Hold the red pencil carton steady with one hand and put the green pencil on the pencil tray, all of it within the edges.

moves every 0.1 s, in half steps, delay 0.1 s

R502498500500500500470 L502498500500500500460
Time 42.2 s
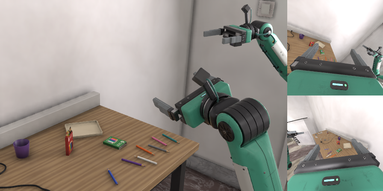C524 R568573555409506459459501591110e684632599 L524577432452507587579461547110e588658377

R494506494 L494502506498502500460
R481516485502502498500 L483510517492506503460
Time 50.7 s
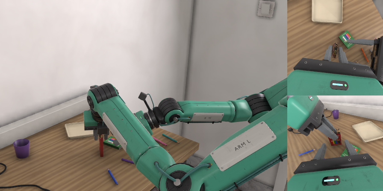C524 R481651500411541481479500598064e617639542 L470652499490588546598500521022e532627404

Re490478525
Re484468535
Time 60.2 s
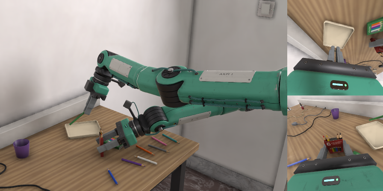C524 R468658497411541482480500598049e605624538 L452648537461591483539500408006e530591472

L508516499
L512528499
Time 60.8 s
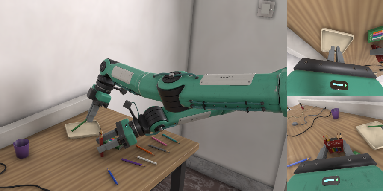C524 R468658497411541482480500598049e605624538 L455659538461591484539500408006e532597472

L512524501
L508514499
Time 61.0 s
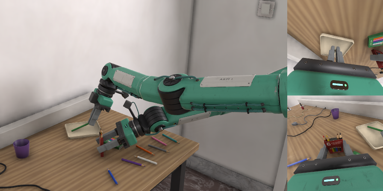C524 R468658497411541482480500598049e605624538 L456662539461591484539500408006e532598473

L506506500500500500511
hold
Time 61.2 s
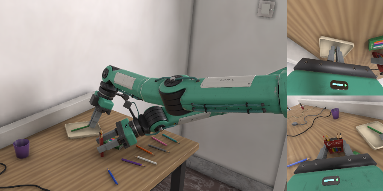C524 R468658497411541482480500598049e605624538 L456664539461591484539500408007e533598473

L506496500
hold
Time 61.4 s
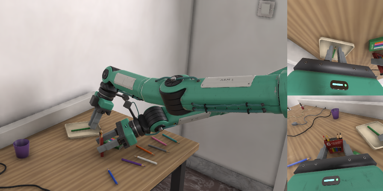C524 R468658497411541482480500598049e605624538 L456664539461591484539500408017e533598474

hold
hold
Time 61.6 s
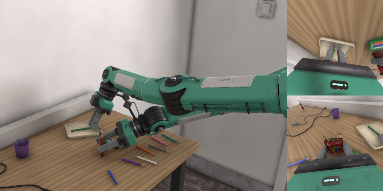C524 R468658497411541482480500598049e605624538 L456664539461591484539500408017e533598474

R504498500500500500522 L506480498
L508460497
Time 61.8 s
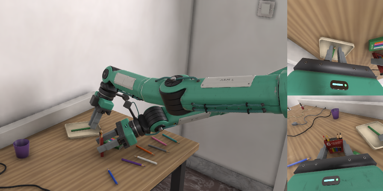C524 R468658497411541482480500598052e605624538 L457664539461591484539500408017e533598474

L512436493502494498500e487486483
L515420485508488495508e476486470
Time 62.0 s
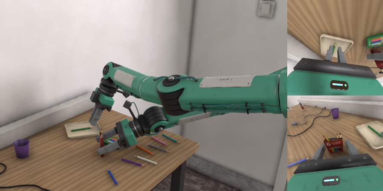C524 R468658497411541482480500598071e605624538 L457656538462591484541501409017e530597469

L518428467517474491500
R504496500 L521444448527460484500
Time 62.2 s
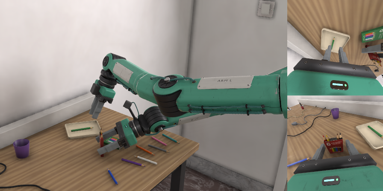C524 R468658497411541482480500598071e605624538 L459648535466593487549505413025e526596462

R512494501 L522456440531456482500
R524488504500498500500 L522460438531454482500
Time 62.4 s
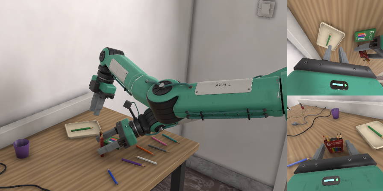C524 R469658497411541482480500598071e605625539 L461643529474596493563512423025e522598452

R541480509500494500500 L522466442531452482500
R553472508498492502500 L521470448533454482500
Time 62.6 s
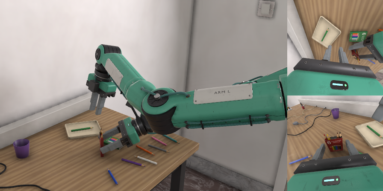C524 R471657498411541481479500598071e607626541 L463640524479598499574515434025e520599447

R559470510498490502500 L521476448533454482500e497536430
R557470508500488500500 L519482449531452482500
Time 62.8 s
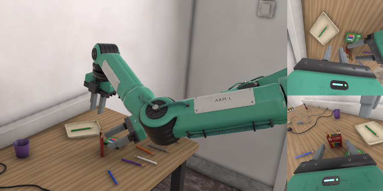C524 R477654499411540478476500597071e611628548 L465636518485599508585517450025e519602437

R544478505500490500500 L519490453531454482500
R530486502500492500500 L517492455531454482500
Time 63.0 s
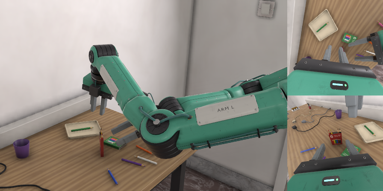C524 R484650500413540473471500596071e615629557 L467635511490597520595516473025e520608425

L515494455531454482500
R504494502 L517494457533456482500
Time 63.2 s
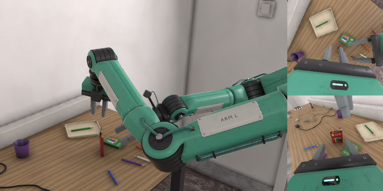C524 R486650500413541472469500595071e616628559 L468634506492595530599511493025e522613416

L515500461531458484500
L514508463525462486500e528542446
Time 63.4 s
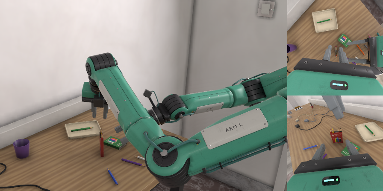C524 R485650500413541472469500595071e616628560 L470634501492591541599505510025e525617408

R504498500 L509514479515478491500
L504518494506492498500
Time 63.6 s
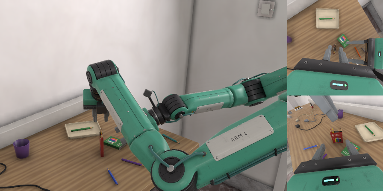C524 R486650500413541472469500595071e616628560 L471635499491589545598501519025e526619405

L502510500
L504502500
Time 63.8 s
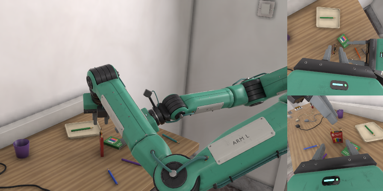C524 R486650500413541472469500595071e616628560 L470637498490588546598500521025e528621404

L504498500
hold
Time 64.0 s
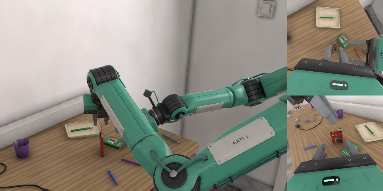C524 R486650500413541472469500595071e616628560 L470637498490588546598500521025e528622403

hold
hold
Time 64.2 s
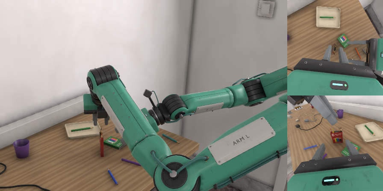C524 R486650500413541472469500595071e616628560 L470637498490588546598500521025e528622403

R502496502 L502498502
L502498504
L502496504
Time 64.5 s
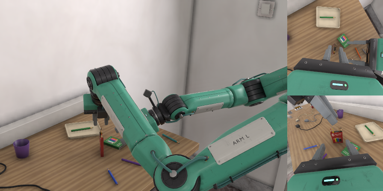C524 R485650500413541472469500595071e616628560 L470638499490588546598500521025e528622404

R502498502 L502496502
hold
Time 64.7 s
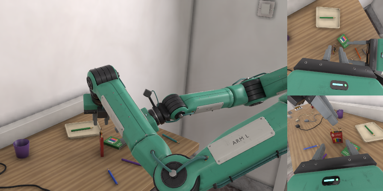C524 R485650500413541472469500595071e616628560 L470637499490588546598500521025e528621404

hold
L502508500
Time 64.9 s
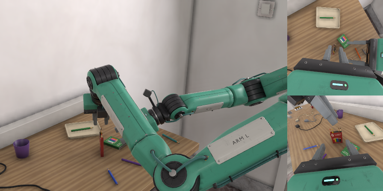C524 R485650500413541472469500595071e616628560 L470637499490588546598500521025e528621404

L502520500
L504538500
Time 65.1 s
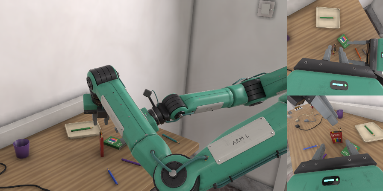C524 R485650500413541472469500595071e616628560 L470639499490588546598500521025e528622404

L504550500
L502548498
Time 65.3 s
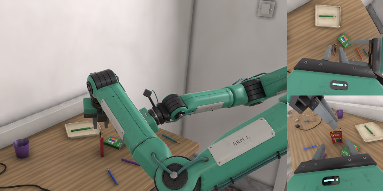C524 R485650500413541472469500595071e616628560 L470643499490588546598500521025e529623403

L502540498
L502526500
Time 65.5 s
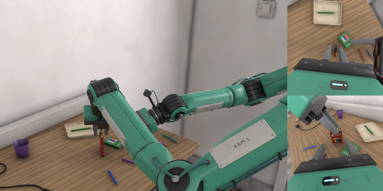C524 R485650500413541472469500595071e616628560 L470650499490588546598500521025e531626402

L504514500
L504504500
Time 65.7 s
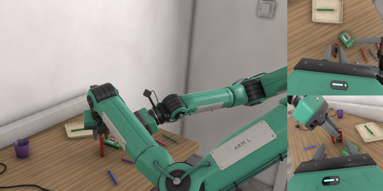C524 R485650500413541472469500595071e616628560 L470652499490588546598500521025e531626402

hold
L502496500500500500496
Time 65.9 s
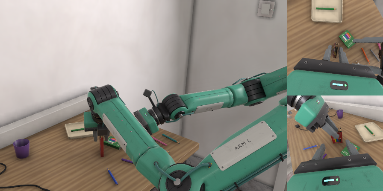C524 R485650500413541472469500595071e616628560 L470653499490588546598500521025e531626402

hold
L502496502500500500496
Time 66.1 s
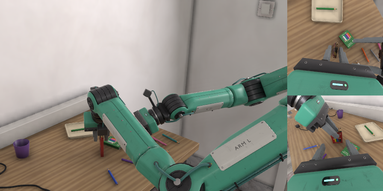C524 R485650500413541472469500595071e616628560 L470653499490588546598500521024e531626402

L502496502500500500496
hold
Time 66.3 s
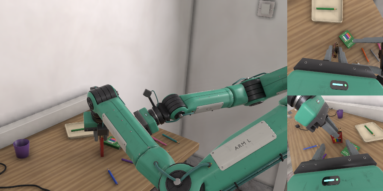C524 R485650500413541472469500595071e616628560 L470653499490588546598500521020e531626402

L504498500500500500496
hold
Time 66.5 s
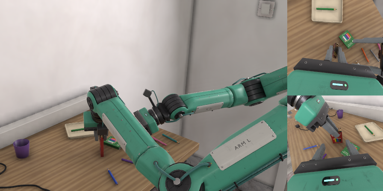C524 R485650500413541472469500595071e616628560 L470653499491588546598500521017e531626402

L502498500500500500497
hold
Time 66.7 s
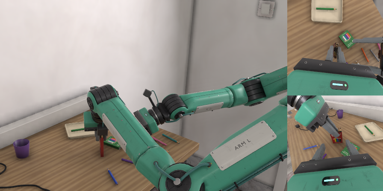C524 R485650500413541472469500595071e616628560 L470653499491588546598500521010e531626402

L502498500500500500497
hold
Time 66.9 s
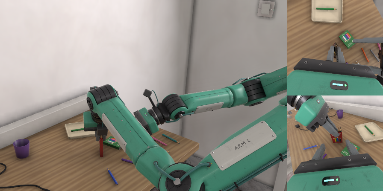C524 R485650500413541472469500595071e616628560 L470653499491588546598499521010e531626402

hold
L502494500
L500484500
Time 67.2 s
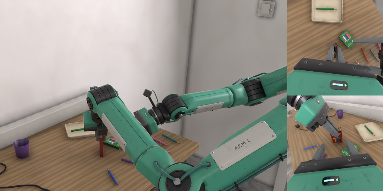C524 R485650500413541472469500595071e616628560 L470653499491588546598499521009e531626402

L494474500500502500500
L470476500500512500500
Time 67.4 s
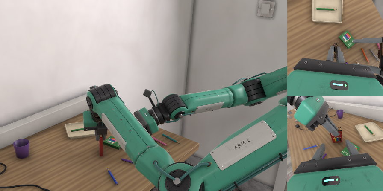C524 R485650500413541472469500595071e616628560 L470651499491588546598499520009e530625403

L442482502500522502500
R502498500 L428490503500526502500
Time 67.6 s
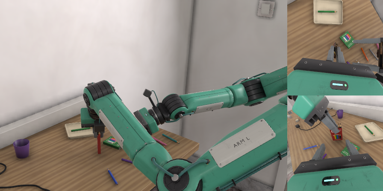C524 R485649500413541472469500595071e616628560 L465649499494588546599499514009e527622407

L424496501500528500500
L428496499500526500500
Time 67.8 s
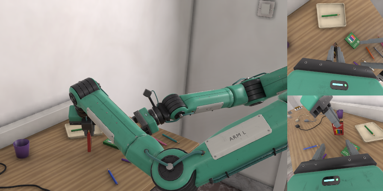C524 R485650500413541472469500595071e616628560 L456648499499588547600500504009e524617414

L438498500500522502500
L460508499500516502500
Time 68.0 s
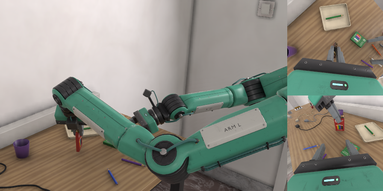C524 R485650500413541472469500595071e616628560 L448648499504588547600499494009e521611421

L482518499
L494518498500502502500
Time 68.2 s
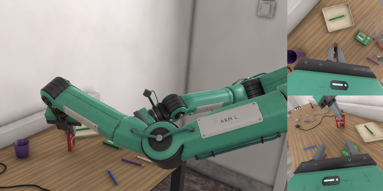C524 R485650500413541472469500595071e616628560 L444650499506588547599499489009e520609424

L500510500
hold
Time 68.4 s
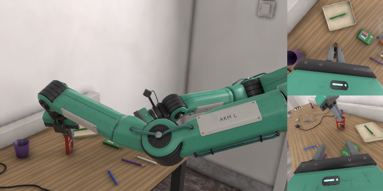C524 R485650500413541472469500595071e616628560 L444652499506588547599499488009e521609425

L504498500498500500517
hold
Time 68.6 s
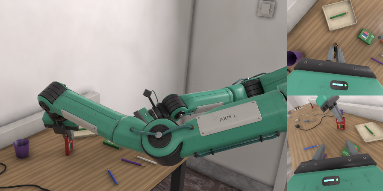C524 R485650500413541472469500595071e616628560 L444653499506588547599500488009e521610425

hold
hold
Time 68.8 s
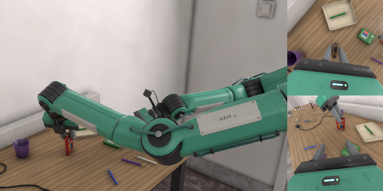C524 R485650500413541472469500595071e616628560 L444653499506588546599499488026e520609425

hold
L504488500
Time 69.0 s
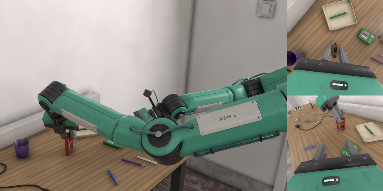C524 R485650500413541472469500595071e616628560 L444653499506588546599499488026e520609425

L504476500
L504456500
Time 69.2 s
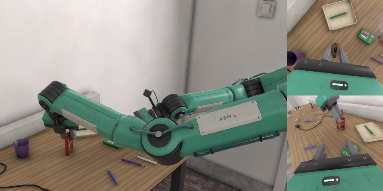C524 R485650500413541472469500595071e616628560 L444651499506588546599499488026e520609425

L504442500e494482506
L502434494e494480504
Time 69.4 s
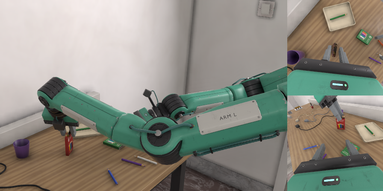C524 R485650500413541472469500595071e616628560 L444648499506588546599499488026e520608424

L501432486e492476499
L501432480e492474495
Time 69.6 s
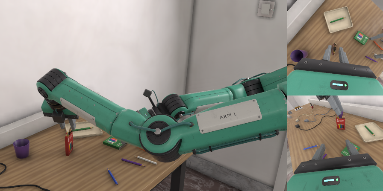C524 R485650500413541472469500595071e616628560 L443639498506588546599500488026e519605423

L501442480
L503456486
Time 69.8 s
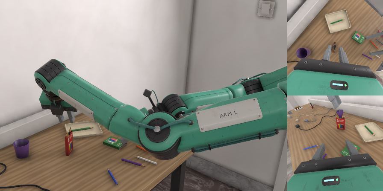C524 R485649500413541472469500595071e616628560 L443632495506588546599500488026e518602422

L503472490
L502486494
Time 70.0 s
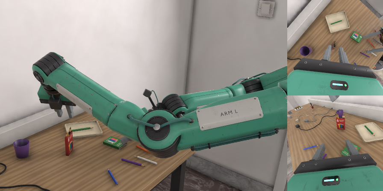C524 R485649500413541472469500595071e616628560 L443629494506588546599500488026e518602421

hold
hold
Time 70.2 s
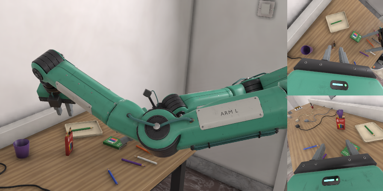C524 R485650500413541472469500595071e616628560 L443627493506588546599499488026e517601421

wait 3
L506498500
hold
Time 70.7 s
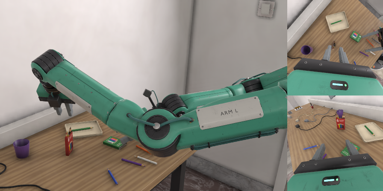C524 R485650500413541472469500595071e616628560 L443627493506588546599499488026e517601421

L504496500
hold
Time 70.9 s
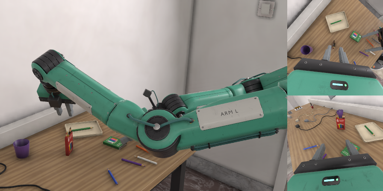C524 R485650500413541472469500595071e616628560 L443627493506588546599499488026e517601421

hold
hold
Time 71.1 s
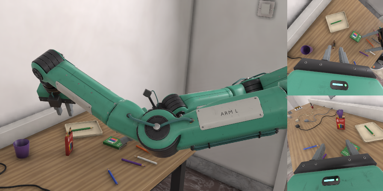C524 R485650500413541472469500595071e616628560 L443627493506588546599499488026e517601421

hold
hold
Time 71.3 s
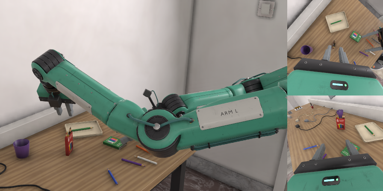C524 R485650500413541472469500595071e616628560 L443627493506588546599499488026e517601421

hold
hold
